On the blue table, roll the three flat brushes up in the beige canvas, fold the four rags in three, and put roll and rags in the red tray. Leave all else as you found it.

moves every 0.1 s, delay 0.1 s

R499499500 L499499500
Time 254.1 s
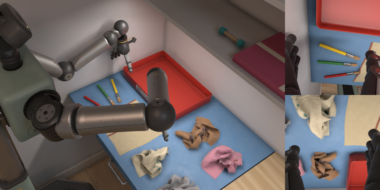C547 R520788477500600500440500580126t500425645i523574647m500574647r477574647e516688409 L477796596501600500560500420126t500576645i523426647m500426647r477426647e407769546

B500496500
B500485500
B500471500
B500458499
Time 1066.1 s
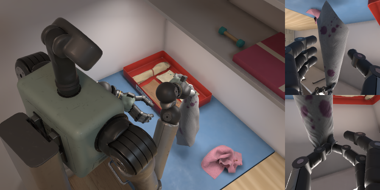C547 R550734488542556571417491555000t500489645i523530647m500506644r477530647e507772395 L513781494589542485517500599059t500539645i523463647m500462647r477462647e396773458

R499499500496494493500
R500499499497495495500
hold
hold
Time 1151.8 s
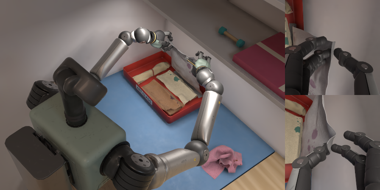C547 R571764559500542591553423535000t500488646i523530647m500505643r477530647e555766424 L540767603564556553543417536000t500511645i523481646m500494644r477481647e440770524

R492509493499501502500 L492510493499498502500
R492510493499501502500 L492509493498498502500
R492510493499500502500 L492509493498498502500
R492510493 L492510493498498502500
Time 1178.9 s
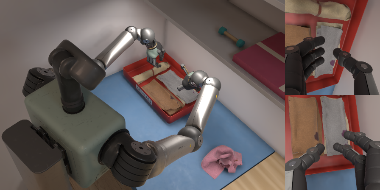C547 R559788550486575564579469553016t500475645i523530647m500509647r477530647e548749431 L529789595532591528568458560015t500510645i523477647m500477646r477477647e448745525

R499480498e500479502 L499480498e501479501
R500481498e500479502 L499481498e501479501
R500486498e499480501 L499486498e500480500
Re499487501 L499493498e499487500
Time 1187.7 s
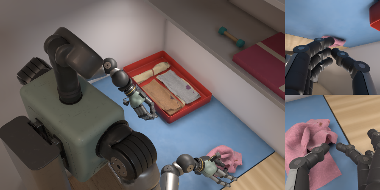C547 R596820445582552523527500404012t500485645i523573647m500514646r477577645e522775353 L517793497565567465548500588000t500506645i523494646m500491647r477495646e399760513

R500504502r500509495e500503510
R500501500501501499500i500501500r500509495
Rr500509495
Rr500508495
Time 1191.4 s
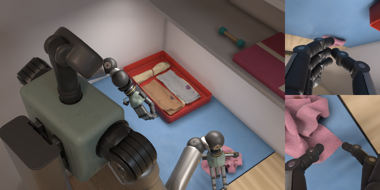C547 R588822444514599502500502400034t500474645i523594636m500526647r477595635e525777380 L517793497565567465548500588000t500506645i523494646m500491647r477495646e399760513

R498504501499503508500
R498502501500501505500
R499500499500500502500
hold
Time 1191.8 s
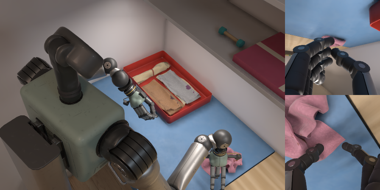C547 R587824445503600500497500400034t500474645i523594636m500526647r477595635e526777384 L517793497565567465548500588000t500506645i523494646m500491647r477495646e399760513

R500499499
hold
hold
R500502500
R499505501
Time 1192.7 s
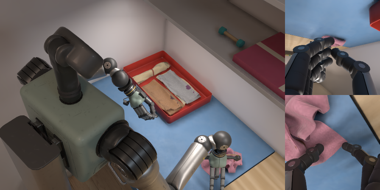C547 R587827446503600500498500400034t500474645i523594636m500526647r477595635e524777386 L517793497565567465548500588000t500506645i523494646m500491647r477495646e399760513

hold
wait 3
R500500499
R500501499
R499502499
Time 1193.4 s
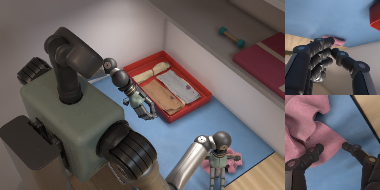C547 R587827446503600500497500400034t500474645i523594636m500526647r477595635e524777386 L517793497565567464548500588000t500506645i523494646m500491647r477495646e399760513

R499502499
R499502499
R499502500
R499502500
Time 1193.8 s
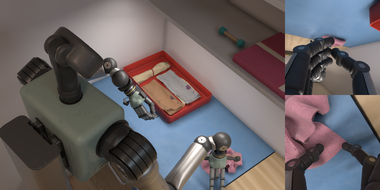C547 R587828446503600500497500400034t500474645i523594636m500526647r477595635e523777387 L517793497565567465548500588000t500506645i523494646m500491647r477495646e399760513

R499502499
hold
hold
hold
R499502499
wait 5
Rt500508500m500496501
hold
Rt500508500m500496501
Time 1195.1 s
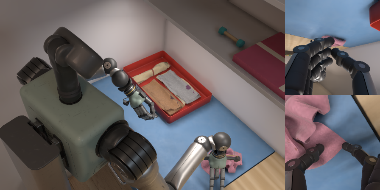C547 R587828446503600500497500400030t500477645i523594636m500525647r477595635e523777387 L517793497565567464548500588000t500506645i523494646m500491647r477495646e399760513

Rm500495500
Rm500495500
Rm500495500
Rm500495500
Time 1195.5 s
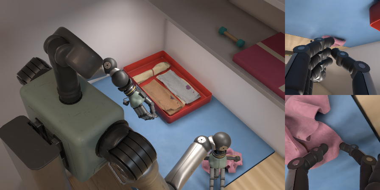C547 R587828446503600500497500400018t500483645i523594636m500519647r477595635e523777387 L517793497565567464548500588000t500506645i523494646m500491647r477495646e399760513

Rm500496500
hold
hold
Rt500505501m500496501
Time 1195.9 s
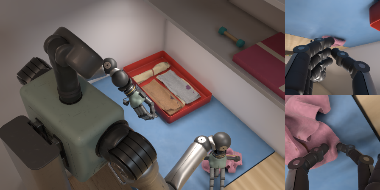C547 R587828446503600500498500400013t500484644i523594636m500515646r477595635e523777387 L517793497565567464548500588000t500506645i523494646m500491647r477495646e399760513

Rt500508500m500491497
hold
Rt500505499m500491496
Rm500492496
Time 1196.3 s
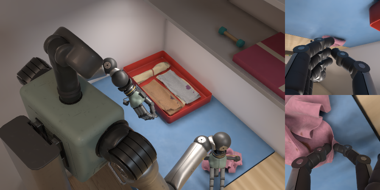C547 R587828446503600500498500400001t500490645i523594636m500508645r477595635e523777387 L517793497565567464548500588000t500506645i523494646m500491647r477495646e399760513

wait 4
R500499499m500492496
R500497498
R499494499
R499491499m500492496
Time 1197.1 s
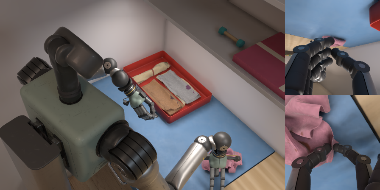C547 R587827446503600500498500400001t500489645i523594636m500508644r477595635e524777386 L517793497565567464548500588000t500506645i523494646m500491647r477495646e399760513

R499489499501499499500
R499488499501497498500
R498489500501496497500m500492496
R498490500502496497500
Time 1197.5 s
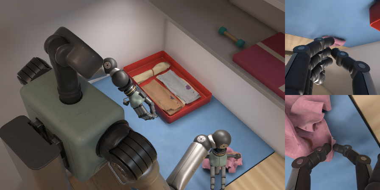C547 R587823446506600501501501400001t500489645i523594636m500508644r477595635e525777383 L517793497565567464548500588000t500506645i523494646m500491647r477495646e399760513

R498490500502496497500
R498489501502496497500
R498489502502496497500
R497490502502496497500
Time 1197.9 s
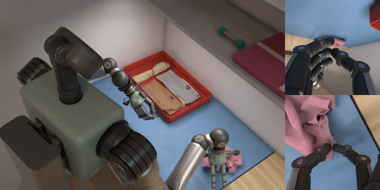C547 R586818447510599505507504400001t500489645i523594636m500508644r477595635e524777380 L517793497565567464548500588000t500506645i523494646m500491647r477495646e399760513

R497492501502497498500
R498494500501498498500m500492496
hold
hold
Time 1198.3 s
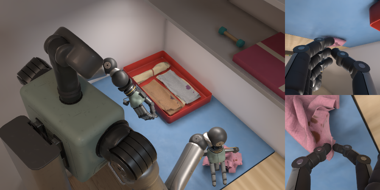C547 R586816447513599507511506401001t500489645i523594636m500507644r477595635e524777379 L517793497565567464548500588000t500506645i523494646m500491647r477495646e399760513

hold
R499499500
hold
R501497501501498497500
R503494502502495493500
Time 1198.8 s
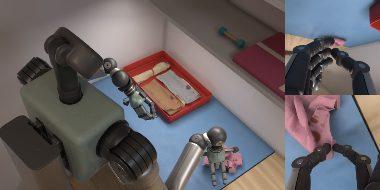C547 R586816447515599508512506401001t500489645i523594636m500507644r477595635e524777379 L517793497565567464548500588000t500506645i523494646m500491647r477495646e399760513

R504491503502493489500
R505488503502491486500
R506486504502490484500
R506486505503490483500m500492496
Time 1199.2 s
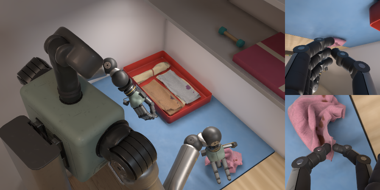C547 R589811449532594514526505403001t500489645i523594636m500507644r477595635e522778373 L517793497565567464548500588000t500506645i523494646m500491647r477495646e399760513

R506486505503490484500
R505486505502490484500
R506485505502490484500
R506484504503489485500m500492496
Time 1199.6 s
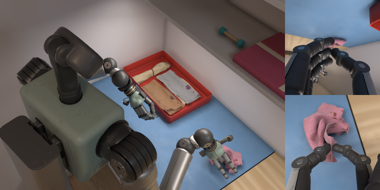C547 R592805452551583524541501409001t500489645i523594636m500507643r477595635e517779368 L517793497565567464548500588000t500506645i523494646m500491647r477495646e399760513

R505483505502488486500
R504482507501487486500
R505480509501487486500
R504479511502487487500
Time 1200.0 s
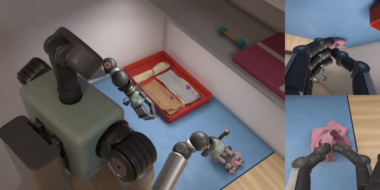C547 R594797456561571537557493418001t500489645i523594636m500507643r477595635e506781368 L517793497565567464548500588000t500506645i523494646m500491647r477495646e399760513

R503478512502486487500m500492496
R502478512501486487500e490500499
R500478512501486487500e497500495
R500478512501486487500e500500494
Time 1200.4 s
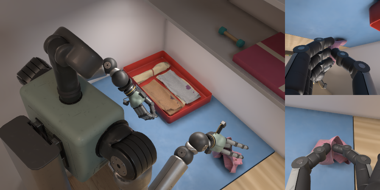C547 R595787462564558551571482431000t500488645i523594636m500507643r477595635e501781367 L517793497565567464548500588000t500506645i523494646m500491647r477495646e399760513

R499478510501486487500m500492496e502499492
R498479509501486487500e506498489
R496482507499486488500
R496482506497487487500
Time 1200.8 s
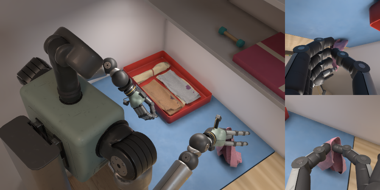C547 R595778467562545564578468447000t500488645i523594636m500506643r477595635e503780363 L517793497565567464548500588000t500506645i523494646m500491647r477495646e399760513

R495481506496488487500
R495482505495488487500m500492496
R496482505494488487500
R496483505494488487500
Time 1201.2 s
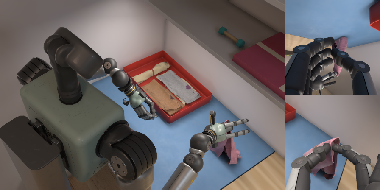C547 R593770469558538572578449464000t500488645i523594636m500506643r477595635e510779357 L517793497565567464548500588000t500506645i523494646m500491647r477495646e399760513

R495483505494488486500
R495484505494488487500
R496484505493488487500
R496484505493488487500
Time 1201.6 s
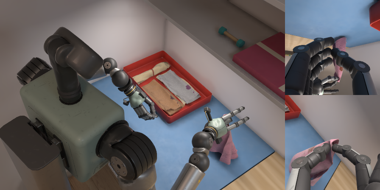C547 R591763472552534578570431484000t500488645i523594636m500506643r477595635e519776353 L517793497565567465548500588000t500506645i523494646m500491647r477495646e399760513

R495484505494488487500m500492496
R495485505494488487500
R496485506494488487500
R496486506494488487500
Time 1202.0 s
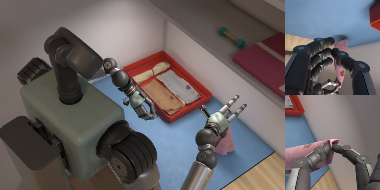C547 R589757475544532584556417502000t500488645i523594636m500506642r477595635e529771350 L517793497565567465548500588000t500506645i523494646m500491647r477495646e399760513

R495486506494488486500
R494487506495489486500
R494486505496489486500
R493487505496489486500
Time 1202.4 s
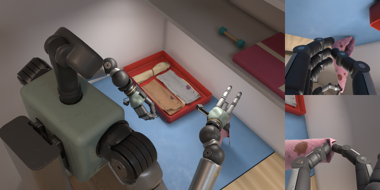C547 R587752477536530588536408516000t500488645i523594636m500506642r477595635e537766349 L517793497565567465548500588000t500506645i523494646m500491647r477495646e399760513

R492487505496489486500
R490488505496489486500
R489487505496489485500m500492496
R489487504496489485500
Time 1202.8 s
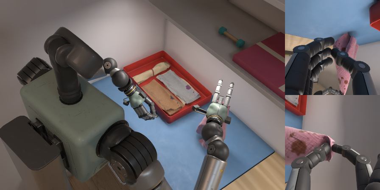C547 R583746480528528592511404526000t500488645i523594636m500505642r477595635e544762348 L517793497565567465548500588000t500506645i523494646m500491647r477495646e399760513

R488488503496488485500
R488488503496488486500
R487489503496489486500
R487489503497489485500
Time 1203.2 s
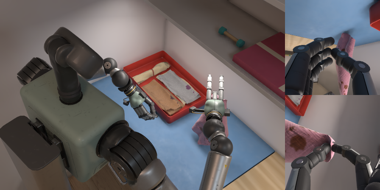C547 R578742481518528594484406531000t500488645i523594636m500505642r477595635e551757347 L517793497565567465548500588000t500506645i523494646m500491647r477495646e399760513

R487490503497489485500
R487490502496489485500
R488491501496489486500
R488492501496489486500
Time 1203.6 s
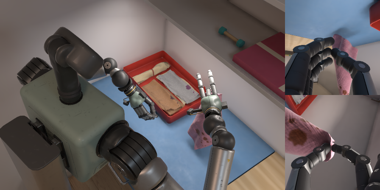C547 R572738482509530595459414531000t500488645i523594636m500505642r477595635e556752348 L517793497565567465548500588000t500506645i523494646m500491647r477495646e399760513

R488493501498488486500
R487493501499487486500
R487494501499487486500
R487494500500488486500
